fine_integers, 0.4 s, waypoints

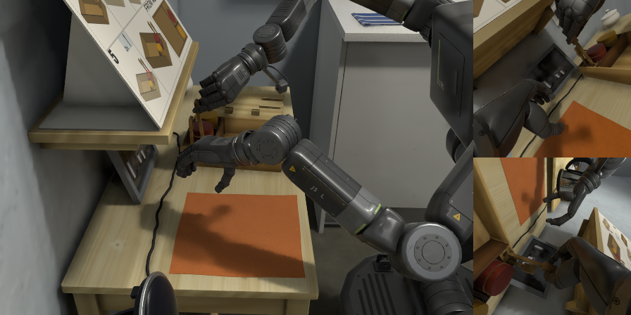R 666 4 162, 85 -5 -53, 5 100 -1, 8, tips 15 31 124, 15 61 126, 7 45 62, -10 43 56, -22 42 51. L 637 187 88, 30 -17 -94, -81 47 -34, 55, tips 15 -12 124, 21 -82 125, 4 -82 125, -12 -83 122, -27 -85 109. Base. Camera 542 985 641, 3 -85 -53, -100 -4 0
66579,365,16182,497,21317,-438,754,1521,3056,12425,1540,6075,12572,691,4546,6250,-1002,4339,5554,-2188,4182,5065,63681,18659,8841,-14697,25374,-4483,5520,1520,-1156,12423,2096,-8196,12526,417,-8156,12512,-1240,-8252,12162,-2736,-8463,10923,0,0,0

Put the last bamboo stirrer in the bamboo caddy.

66986,180,15782,498,21312,-442,0,1609,3993,12220,1659,5104,12286,684,4468,6335,-1015,4367,5539,-2127,4133,5106,63667,18520,8902,-14693,25348,-4500,5523,1477,-1165,12438,2093,-8269,12511,415,-8158,12524,-1244,-8212,12160,-2736,-8467,10921,1,-27,-2
